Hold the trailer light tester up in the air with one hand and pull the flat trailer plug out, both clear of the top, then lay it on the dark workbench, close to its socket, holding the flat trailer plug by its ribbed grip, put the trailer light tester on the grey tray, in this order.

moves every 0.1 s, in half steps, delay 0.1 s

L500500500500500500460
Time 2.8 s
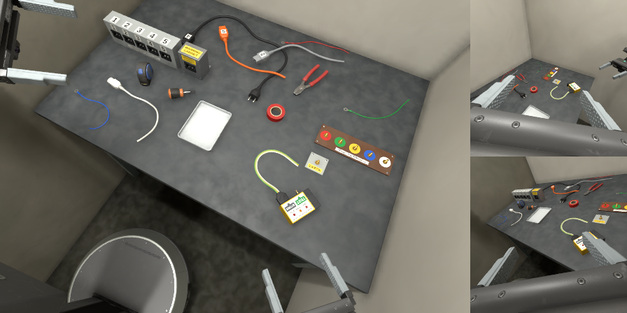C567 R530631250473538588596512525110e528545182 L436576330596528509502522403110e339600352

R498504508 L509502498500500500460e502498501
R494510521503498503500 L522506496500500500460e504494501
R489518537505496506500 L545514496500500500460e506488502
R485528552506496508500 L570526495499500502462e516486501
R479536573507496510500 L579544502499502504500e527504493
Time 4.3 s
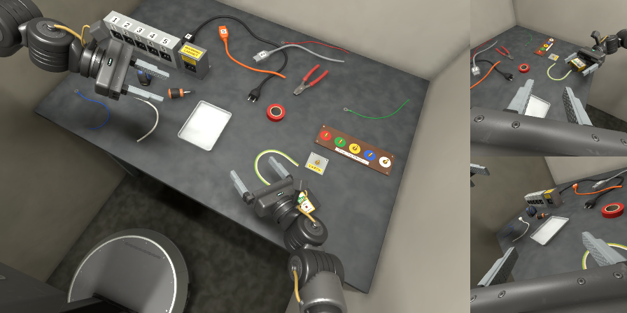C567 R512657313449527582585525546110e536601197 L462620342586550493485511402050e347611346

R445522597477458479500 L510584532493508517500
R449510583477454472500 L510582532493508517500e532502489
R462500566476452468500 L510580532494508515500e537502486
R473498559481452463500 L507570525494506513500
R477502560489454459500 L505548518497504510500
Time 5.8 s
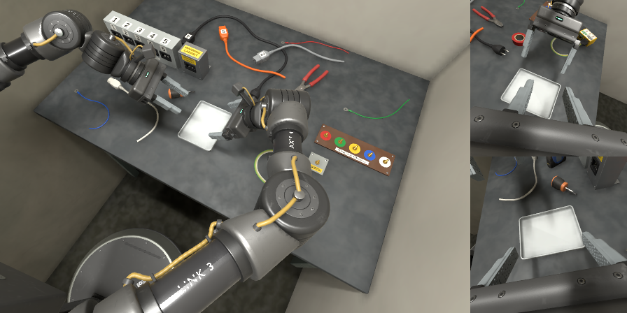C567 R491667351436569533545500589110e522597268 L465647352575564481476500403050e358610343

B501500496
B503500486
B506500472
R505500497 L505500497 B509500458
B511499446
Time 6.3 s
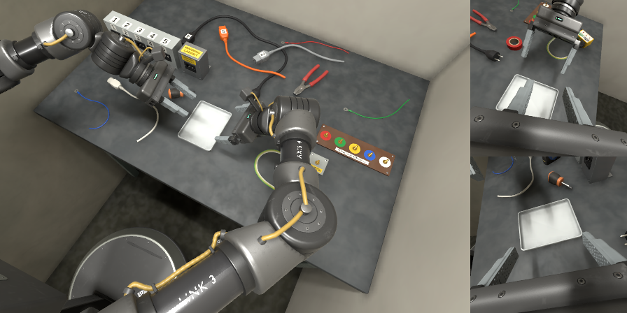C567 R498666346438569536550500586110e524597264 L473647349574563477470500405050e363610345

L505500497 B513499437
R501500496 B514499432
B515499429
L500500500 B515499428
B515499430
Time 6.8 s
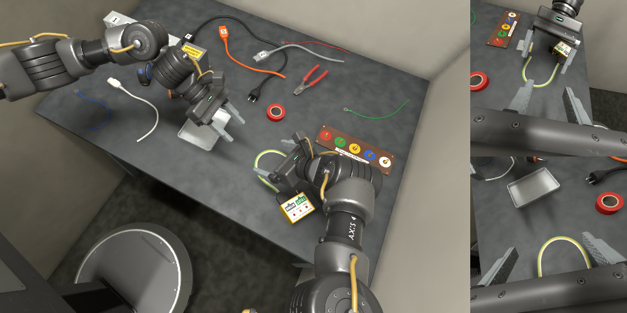C567 R529667318449569551570500571110e534597233 L506647328565564459447500415050e396610351

R500500500 B514499433
B512499443
R498498501 B510499452
B508500465
R497498503 L495498503 B505500478
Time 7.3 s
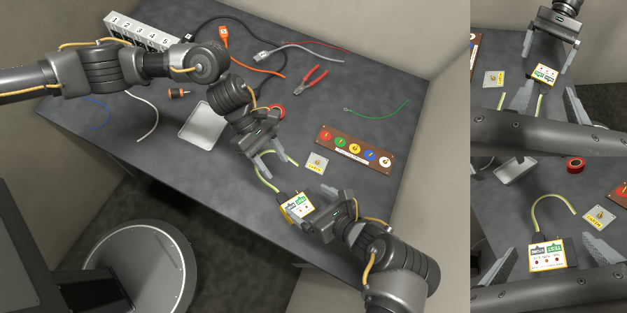C567 R550667289461569561584500554110e535597204 L530647303555564446430500429050e429610350

hold
R496498505 L496500505
R497498503 L497498503
hold
hold
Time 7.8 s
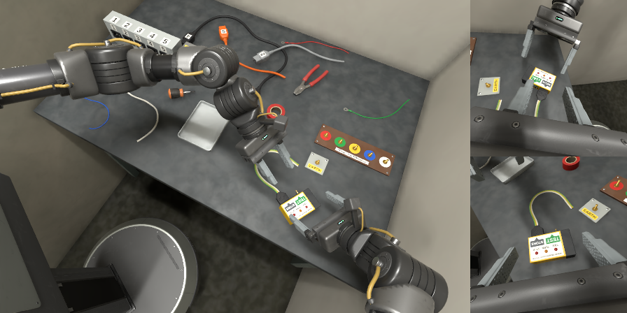C567 R552666286463569562586500552110e535597199 L531647301554563444428500431050e435610349

hold
R498504501
R497510503
R495522503
R494534505
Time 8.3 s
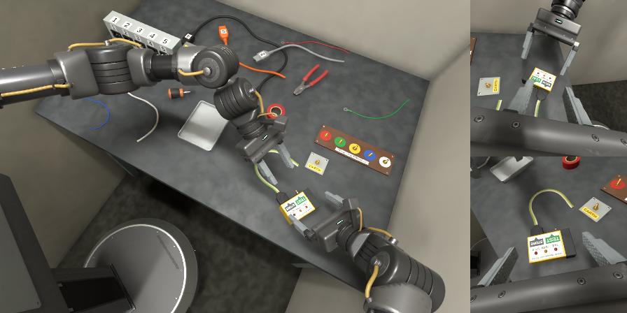C567 R551668286463569562586500552110e535598200 L531647300554563444428500430050e434610349

R493542509
R493542510
R493536510
R493532510
R490530512
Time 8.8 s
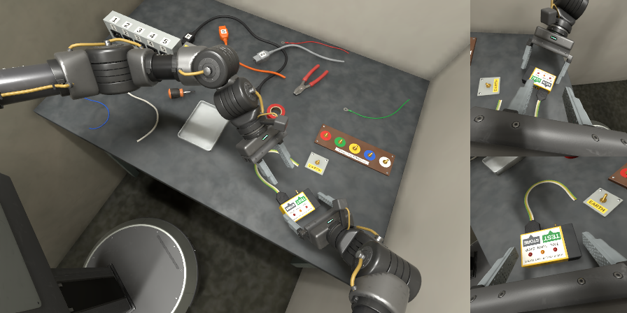C567 R550678289462569562585500552110e533603204 L531647301554564444428500430050e434610349

R493526510
R495520509
R496514505
hold
hold
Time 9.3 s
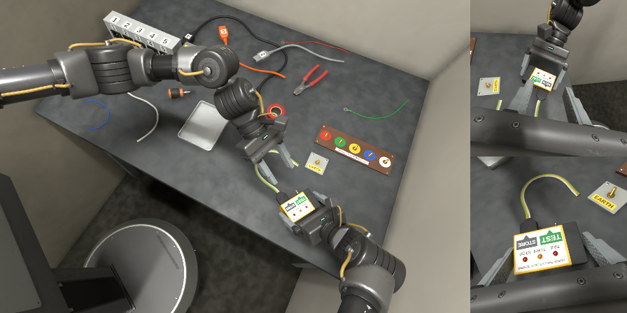C567 R548684291463569562586500552110e531607208 L531647301554564444428500430050e434610349

R500498500500500500460
R500500500500500500460
R500500500500500500460
R500500500500500500460
R500498500500500500490
R500498500500500500490
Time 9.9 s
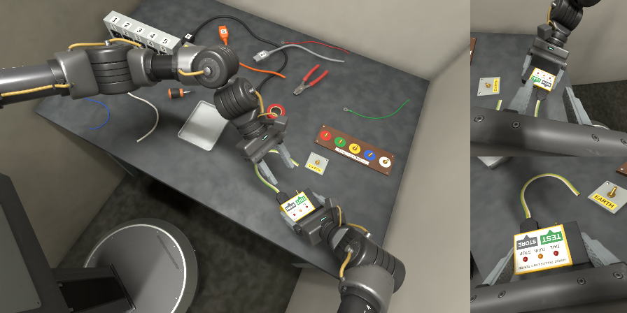C567 R548684291463569562586500552100e531607208 L531647300554564444428500431050e434610349

R500500500500500500490
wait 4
R500492500
R499482502
R499466502500498500500
R498454501500494500500
R499440504500488500500
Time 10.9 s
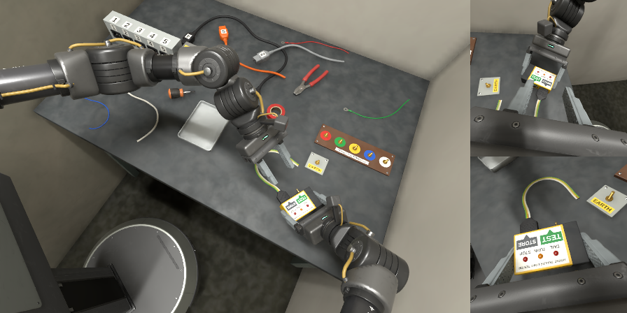C567 R548681291462569561585500552100e532605207 L531647300554564444428500431050e434610349

R497430510500480500500
R494436513500478500500
R494448513500478500500
R495468509500482500500
R496480505500488500500
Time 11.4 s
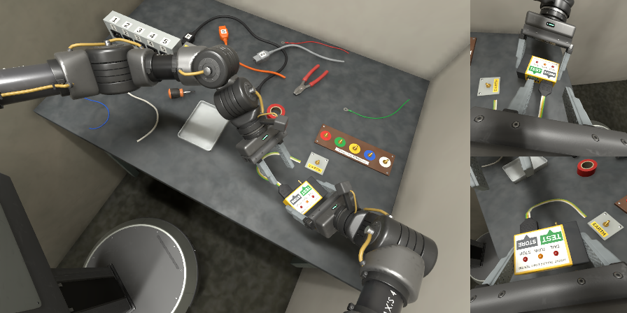C567 R547665293453569555576500565100e534593214 L531647301554563444428500430050e434610349

R498492501500494500500
hold
hold
hold
L501504498
L503512497
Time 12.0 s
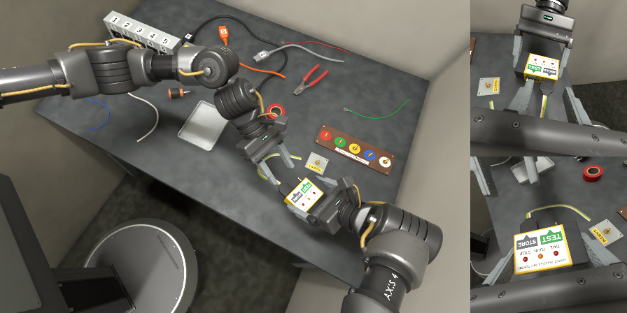C567 R547663294450570552572500569100e533590219 L531647300554564444428500431050e434610349

L507524491
L510534486
L513542483501500498500
L515546484
L513540485
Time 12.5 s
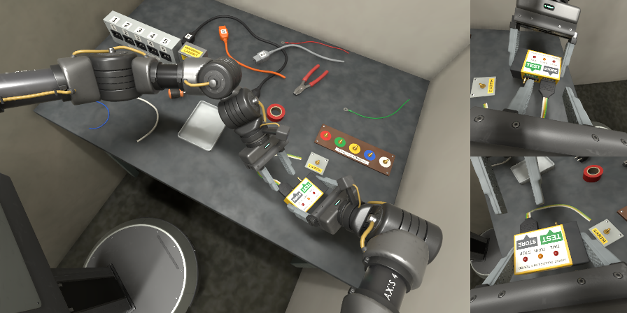C567 R547663294450570552572500569100e533590219 L534654298554563444428500431050e436613346

L510530488
L507520491
L506514495
L503506497
hold
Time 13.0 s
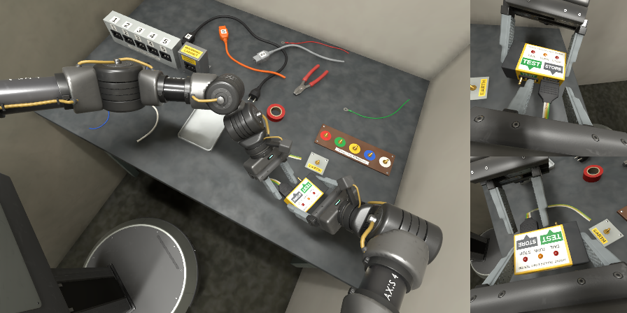C567 R547663294450570552572500569100e533590219 L536662295554563444428500431050e438615341

hold
L498500499500498500460
L498500499500498500460
L499500502500500500460
L499498502501500498464
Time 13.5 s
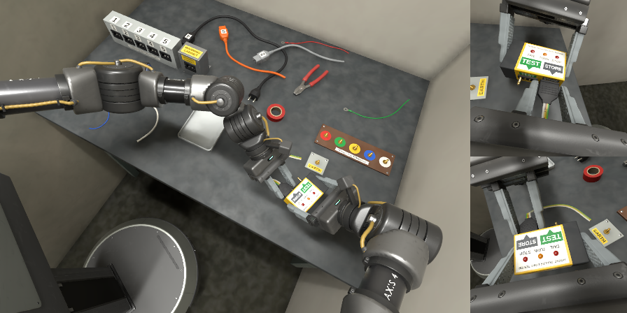C567 R547663294450570552572500569100e533590219 L536662295554563445429500430032e438615341

hold
R498498499499498502500 L500498500500500500500
hold
hold
hold
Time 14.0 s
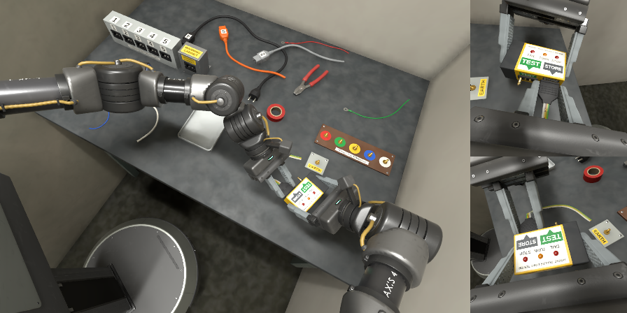C567 R547663294450569552572500570100e533590219 L536662295554563445428500430032e438615341

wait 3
R501500498 L498500501
R501498496498498499500 L497500503
R504498495499496498500e500488500 L494500507502500501500
R504498493499496498500e502488499 L491500508
R505500489498496499500e501488502 L489500509
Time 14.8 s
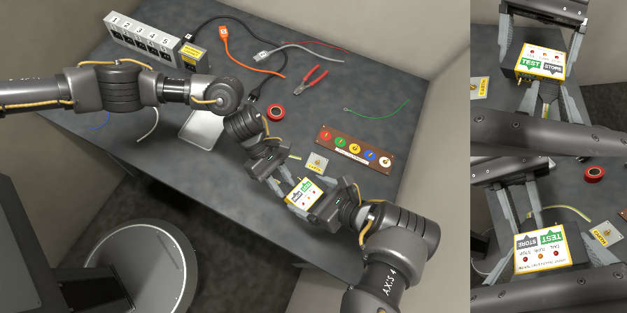C567 R547663294449569551571500571100e533589220 L536662295555563445429501430032e437615341

R508500488497494497500 L488500513503502503500
R511498484 L484500518
R513500483 L479502521
L473504528
L472502532
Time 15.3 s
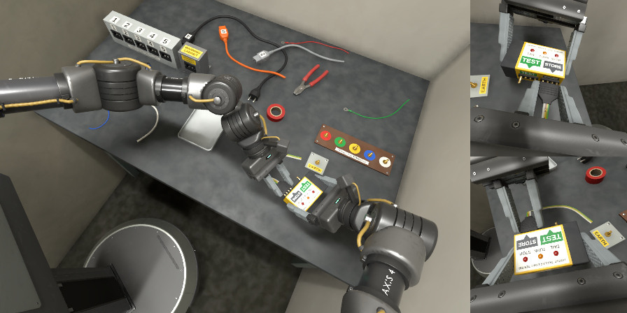C567 R547663293449570550570500571100e533589220 L534663296554564446429501430032e436616342

L485498515
L495500503
hold
hold
hold
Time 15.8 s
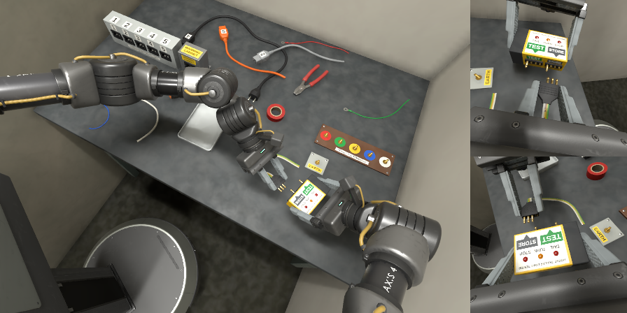C567 R549663292449571549569500573100e533587221 L532662300553565446428501430032e434616346

hold
R498498499
R498498499
hold
hold
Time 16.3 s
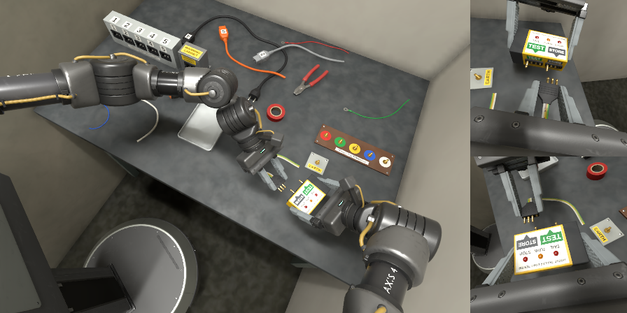C567 R548663292449571549569500572100e533587220 L532662300553565446428501430032e434616346

hold
L501504498500498500500
L503512497
L506526493500496500500
L509540492500494500500
L513554489500490500500
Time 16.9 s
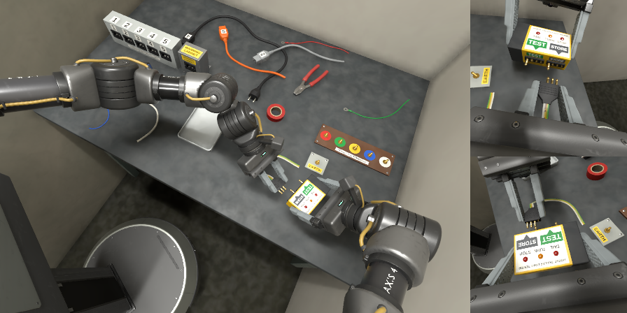C567 R548663292449571549569500572100e533587220 L533667299554565447430500429032e434617344

L517562486500488500500
L515562485500490500500
L517554486501492498500
L516540488501494498500
L513526489
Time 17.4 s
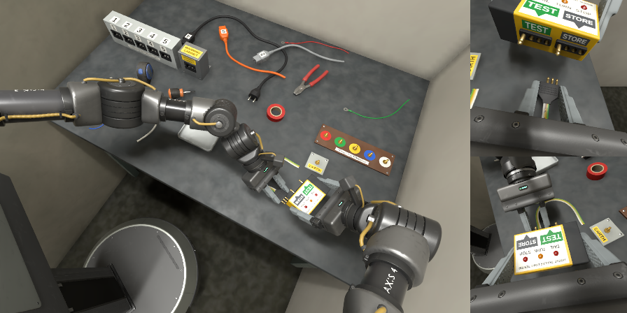C567 R548663292449571549569500572100e533587220 L537682295559564451436500423032e435623336

L509518490502498501500
L509512492502498501516
L504506495500500500500
hold
hold
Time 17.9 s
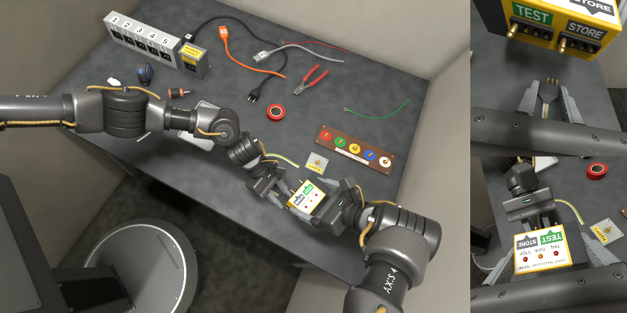C567 R548663292449571549569500572100e533587220 L539686293559565452437501423033e438623330

hold
hold
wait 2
L498488501
L492474506
L485450515e481504538
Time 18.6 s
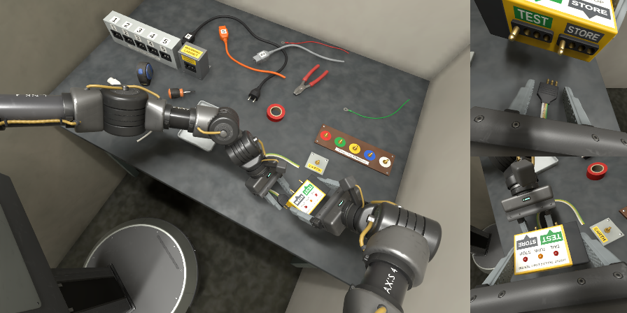C567 R548663292449571549569500572100e533587220 L539684293559565452437501423048e438623331

L476432520
R493498504 L461418535
R486498513 L447414547
R474498524 L433412560
R460496536 L424414568
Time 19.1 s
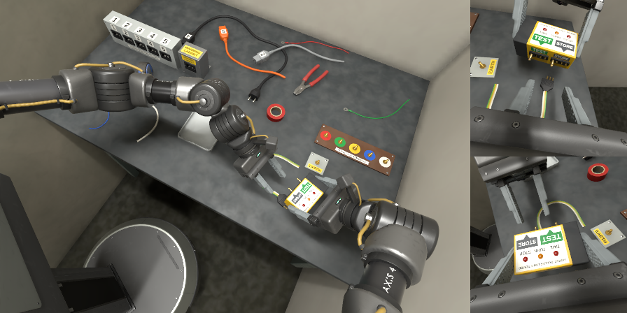C567 R546663294449571549569500572100e533587220 L529665302560565453437501422048e429623346

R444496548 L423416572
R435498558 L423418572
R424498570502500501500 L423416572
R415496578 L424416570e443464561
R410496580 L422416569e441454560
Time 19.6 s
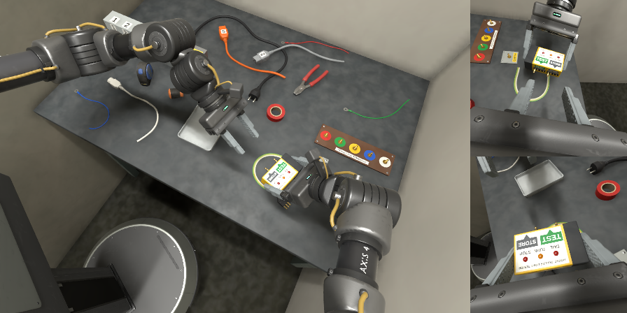C567 R530663310449571549569500572100e532590223 L509642322560564453437502422048e413616367

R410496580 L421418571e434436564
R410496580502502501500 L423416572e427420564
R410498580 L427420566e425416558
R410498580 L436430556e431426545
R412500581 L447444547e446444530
